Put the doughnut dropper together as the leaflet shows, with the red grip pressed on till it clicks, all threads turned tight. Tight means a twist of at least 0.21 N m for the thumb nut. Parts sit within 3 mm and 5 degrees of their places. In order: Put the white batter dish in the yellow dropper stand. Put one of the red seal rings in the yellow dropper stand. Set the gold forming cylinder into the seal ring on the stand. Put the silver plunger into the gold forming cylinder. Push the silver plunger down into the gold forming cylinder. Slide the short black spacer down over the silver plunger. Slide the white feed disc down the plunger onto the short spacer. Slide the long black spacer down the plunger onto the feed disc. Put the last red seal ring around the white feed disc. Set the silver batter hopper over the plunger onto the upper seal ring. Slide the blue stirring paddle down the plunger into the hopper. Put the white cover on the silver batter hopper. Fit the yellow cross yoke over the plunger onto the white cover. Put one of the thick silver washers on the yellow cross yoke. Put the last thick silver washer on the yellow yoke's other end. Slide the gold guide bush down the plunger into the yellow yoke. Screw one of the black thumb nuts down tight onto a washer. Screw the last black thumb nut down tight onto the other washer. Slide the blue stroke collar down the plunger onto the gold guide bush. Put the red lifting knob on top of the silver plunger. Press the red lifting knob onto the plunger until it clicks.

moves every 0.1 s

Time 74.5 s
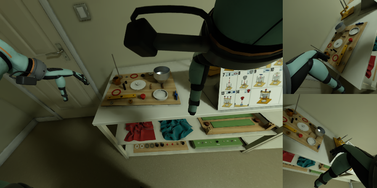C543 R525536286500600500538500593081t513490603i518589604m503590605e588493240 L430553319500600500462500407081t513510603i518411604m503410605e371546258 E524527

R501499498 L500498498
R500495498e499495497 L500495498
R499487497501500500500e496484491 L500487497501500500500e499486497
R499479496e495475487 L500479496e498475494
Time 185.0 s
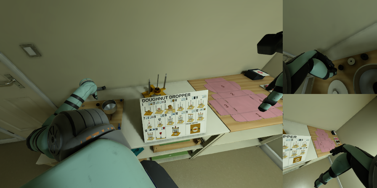C544 R577543289500600500578500562081t513490603i518589604m503590605e591491207 L412624375499600500561501421008t513471605i517450605m503451606e402592286 E552541

L549480512500504499500
L548480512500505499500
L548480511500505500500
L548480510500504500500
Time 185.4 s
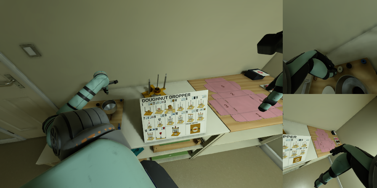C544 R577543289500600500578500562081t513490603i518589604m503590605e591491207 L433616381499600501556501417008t513471605i517450605m503451606e406591301 E552541

L548480510500504499500e514488538
L548480511499504499500e516485539
L548480511499504500500
L548479511500505499500
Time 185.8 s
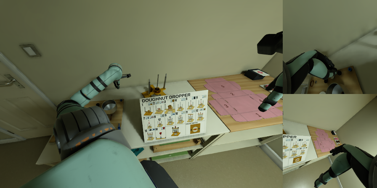C544 R577543289500600500578500562081t513490603i518589604m503590605e591491207 L455608386499600500551500414008t513471605i517450605m503451606e413585319 E552541

L548479510501505499500
L549480510500504499500
L548481510500504499500e532482533
L548481511500504499500e536486530
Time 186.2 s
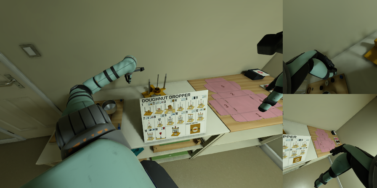C544 R577543289500600500578500562081t513490603i518589604m503590605e591491207 L476600392499600500545500411008t513471605i517450605m503451606e425576334 E552541

L549482511e540488528
L550483511e544491525
L550485512500499499500
L551488512e549491519
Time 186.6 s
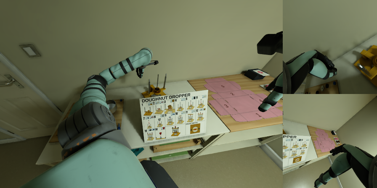C544 R577543289500600500578500562081t513490603i518589604m503590605e591491207 L498593398499600499545500410008t513471605i517450605m503451606e444570346 E552541

L551490511501499499500
L549492510
L545495509
L535497506
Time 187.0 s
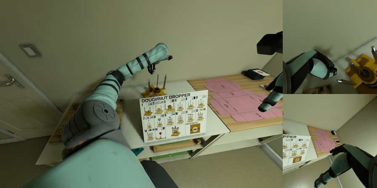C544 R576543289500600500578500562081t513490603i518589604m503590605e590491207 L518590404499600500546500411008t513471605i517450605m503451606e465569351 E552541

L524499502
L514500500
L508500499500501499500
L503499499
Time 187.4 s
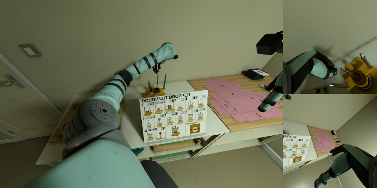C544 R576543289500600500578500562081t513490603i518589604m503590605e590491207 L525590405499600500545500411008t513471605i517450605m503451606e473569351 E552541

hold
hold
hold
hold
L500498498
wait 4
L499498497
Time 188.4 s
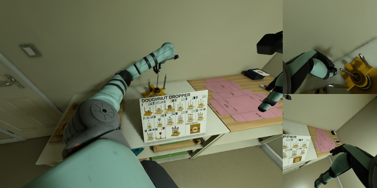C544 R576543289500600500578500562081t513490603i518589604m503590605e590491207 L526590405500600500545500411008t513471605i517450605m503451606e473569351 E552541

Lm501504498
hold
hold
hold
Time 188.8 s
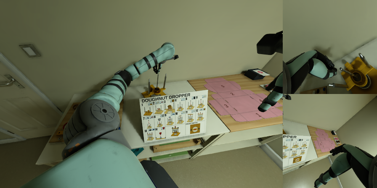C544 R576543289500600500578500562081t513490603i518589604m503590605e590491207 L526590405500600500545500411008t513471605i517450605m504451605e473569351 E552541

hold
hold
L505500500501500501500
L509502501501500502500
L508502501501500502500
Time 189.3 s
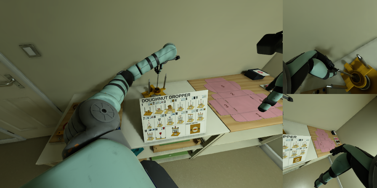C544 R576543289500600500578500562081t513490603i518589604m503590605e590491207 L528592406498600501545501411008t513471605i517450605m504451605e476569351 E552541

L505501500
L502501499
L500501498
L499502498
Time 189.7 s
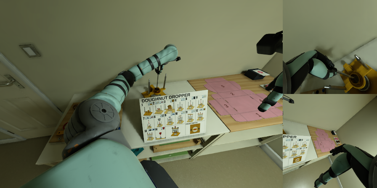C544 R576543289500600500578500562081t513490603i518589604m503590605e590491207 L529593406498600501545502411008t513471605i517450605m504451605e477570350 E552541

L499502498
L500501498
L500501498
hold
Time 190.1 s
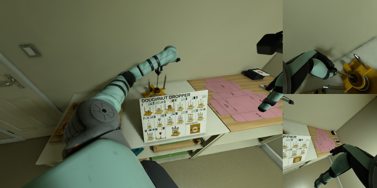C544 R576543289500600500578500562081t513490603i518589604m503590605e590491207 L529595406498600501545502411008t513471605i517450605m504451605e477570350 E552541

hold
hold
L499502498502500497500
L498506498504500492500
L497509497506500488500
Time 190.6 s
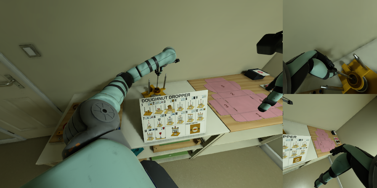C544 R576543289500600500578500562081t513490603i518589604m503590605e590491207 L529596407503600504545502411008t513471605i517450605m504451605e473572350 E552541

L497511497507500486500
L497512497508500484500
L498513497508501484500
L498517498506501487500
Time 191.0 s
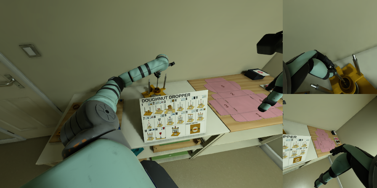C544 R576543289500600500578500562081t513490603i518589604m503590605e591491207 L529602406526595516545503411008t513471605i517450605m504451605e461577348 E552541

L499523498504500491500
L499531498502500495500
L500538498
L500539499
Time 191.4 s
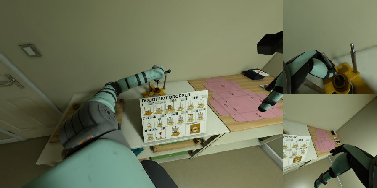C544 R577543289500600500578500562081t513490603i518589604m503590605e591491207 L529616406534592519545502411008t513471605i517450605m504451605e457584345 E552541

L499536499
L500527498
L500519498
L499511499
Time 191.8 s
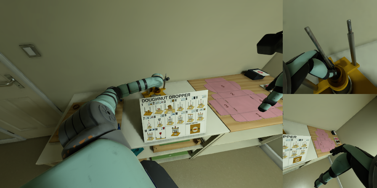C544 R576543289500600500578500562081t513490603i518589604m503590605e591491207 L529630406534592519545502411008t513471605i517450605m504451605e458589342 E552541

L500505498
L500501498
hold
hold
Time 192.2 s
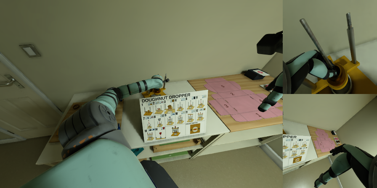C544 R576543289500600500578500562081t513490603i518589604m503590605e591491207 L529632406534592519545502411008t513471605i518450605m504451605e458590342 E552541

Lt500494498i500503499m500503499
Lt500498500i500501500m500501500
Lt500501500i500499500m500499500
Lt500501500i500499500
Lt500502500i500498500m500498500
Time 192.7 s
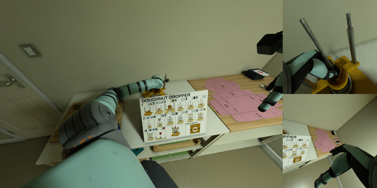C544 R576543289500600500578500562081t513490603i518589604m503590605e591491207 L529632406534592519545502411011t513473605i518449605m504450605e458590342 E552541

Lt500502500i500497500m500497500
Lt500506500i500494500m500494500
Lt500510500i500490500m500489500
Lt500514500i500485500m500485500
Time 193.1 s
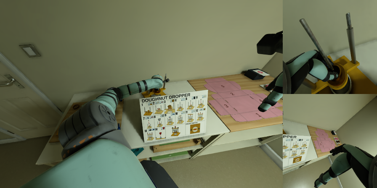C544 R576543289500600500578500562081t513490603i518589604m503590605e590491207 L529632406534592519545502411026t512480605i518441606m503442605e458590342 E552541

Lt500515499i500485500m500484500
Li500490500
hold
hold
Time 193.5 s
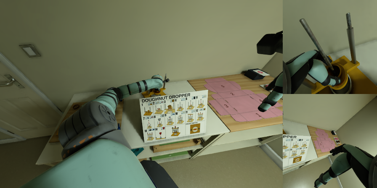C544 R576543289500600500578500562081t513490603i518589604m503590605e591491207 L529632406534592519545502411051t512493604i518428606m503428605e458590342 E552541

Lt500501500
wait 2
L500496499
L500484499
L500470498e498488506
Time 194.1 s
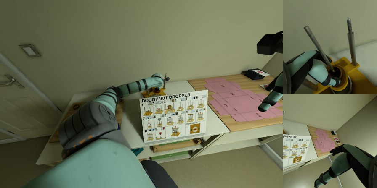C544 R576543289500600500578500562081t513490603i518589604m503590605e590491207 L529627406534592519545502411052t512493604i518428606m503428605e458589342 E552541

L500457498e498483508
L499448499e500482509
L499445499e502481509
L500447498e504481508
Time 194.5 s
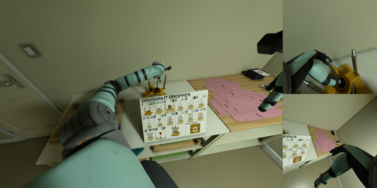C544 R576543289500600500578500562081t513490603i518589604m503590605e591491207 L529605406534592519545502411052t512493604i518428606m503428605e457581346 E552541

L500453498e505482507
L499462498
L494476495500498500500
L487487492500496501500
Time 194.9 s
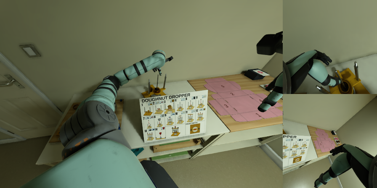C544 R576543289500600500578500562081t513490603i518589604m503590605e590491207 L527592405533592520547502412052t512493604i518428606m503428605e457575348 E552541

L476496491499494502500
L465502491498493502500
L456506491497493503500
L450508491497492504500
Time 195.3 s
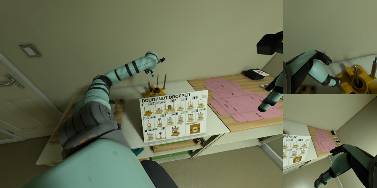C544 R576543289500600500578500562081t513490603i518589604m503590605e591491207 L510594402528594520556501417052t512493604i518428606m503428605e446572346 E552541

L448509491497491505500
L448510491496491505500
L449511491496492505500
L449512492496492505500
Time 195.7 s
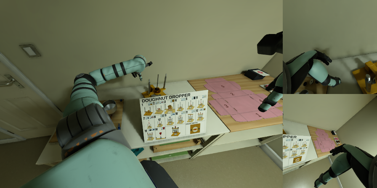C544 R577543289500600500578500562081t513490603i518589604m503590605e591491207 L488599398519596518565501424052t512493604i518428606m503428605e430566340 E552541

L449515493496491505500e470494482
L450518493497491504500e474503481
L452522494497490503500
L453526495496489503500
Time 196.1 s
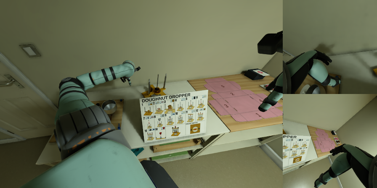C544 R577543289500600500578500562081t513490603i518589604m503590605e591491207 L466609396512598515575501434052t512493604i518428606m503428605e418565332 E552541

L455529496496489503500
L457531497497490503500
L457531497497490503500
L457530496497489503500
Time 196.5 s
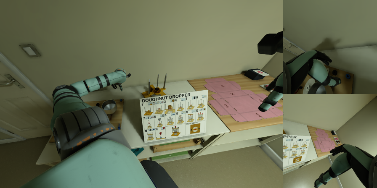C544 R577543289500600500578500562081t513490603i518589604m503590605e591491207 L447623394507599511585500447052t512493604i518428606m503428605e412571325 E552541

L457530496497489503500
L457531497497490502500
L458531497497490502500
L458530496497489503500
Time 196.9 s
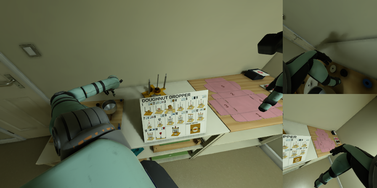C544 R577543289500600500578500562081t513490603i518589604m503590605e591491207 L428637393502600506592500461052t512493604i518428606m503428605e410576320 E552541

L461528497497489503500
L465527498497490502500
L474520499497492502500
L483513498498495501500
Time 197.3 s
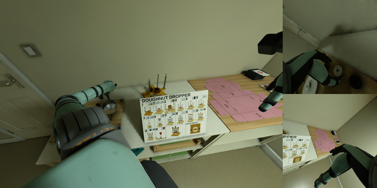C544 R577543289500600500578500562081t513490603i518589604m503590605e591491207 L414649392499600501597501475052t512493604i518428606m503428605e412581319 E552541

L490507499499497501500
L494504499500498501500
hold
hold
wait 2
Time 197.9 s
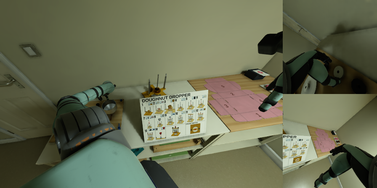C544 R577543289500600500578500562081t513490603i518589604m503590605e591491207 L412651392498600500597502477052t512493604i518428606m503428605e412583319 E552541

hold
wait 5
L499507499
L499514499
L500514499
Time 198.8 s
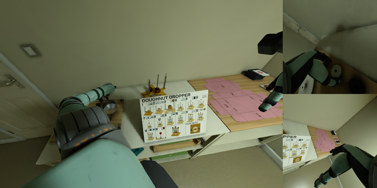C544 R577543289500600500578500562081t513490603i518589604m503590605e591491207 L411655393498600500597502477052t512493604i518428606m503428605e414585320 E552541

L500510498
L500506498
L500503499
hold
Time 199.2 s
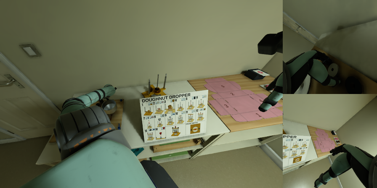C544 R577543289500600500578500562081t513490603i518589604m503590605e591491207 L411658393498600500597502477052t512493604i518428606m503428605e415587320 E552541

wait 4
Lt501500501
hold
hold
hold
Lt501499500i500502500m500503500
Lt500493499i500507499m500508500
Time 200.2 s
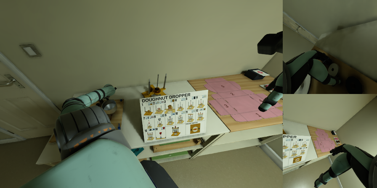C544 R577543289500600500578500562081t513490603i518589604m503590605e591491207 L411658393498600500597502477052t513493605i518429606m503429605e415587320 E552541

Lt500491499i500511499m500511500
Lt500489500i500507500m500505500
Lt500496500i500505500m500505500
Lt500496500
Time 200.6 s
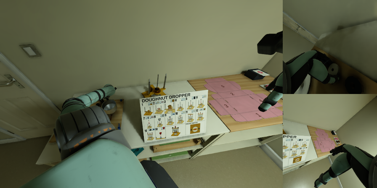C544 R577543289500600500578500562081t513490603i518589604m503590605e591491207 L411658393498600500597502477035t513486605i518439605m504438605e415587320 E552541

Lt500496500i500502500
Lt500498500m500500499
Lt500493499i500503500m500501500
Lt501491498i500504499m500502499
hold
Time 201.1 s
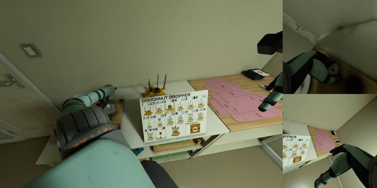C544 R577543289500600500578500562081t513490603i518589604m503590605e591491207 L411658393498600500597502477032t513484604i518440605m503439605e415587320 E552541

Lt501492499i500506499m500504499
hold
hold
L508487500500503500500
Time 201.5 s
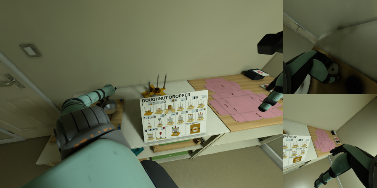C544 R577543289500600500578500562081t513490603i518589604m503590605e591491207 L411658393498600500597502477031t513484604i518440605m503440605e415587320 E552541

L517474502500508500500
L528467503500512500500t500494499i499503499m500501500
L537466503500514500500t500493499i499504499m500502500
L542467503500515500500t500492499
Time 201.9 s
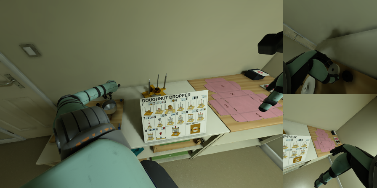C544 R577543289500600500578500562081t513490603i518589604m503590605e591491207 L423646394498600501592502461032t513484604i518440605m503440605e413581320 E552541

L545467503500514500500i500505499
L546468503500513499500
L546468504500514499500
L545469504499514500500
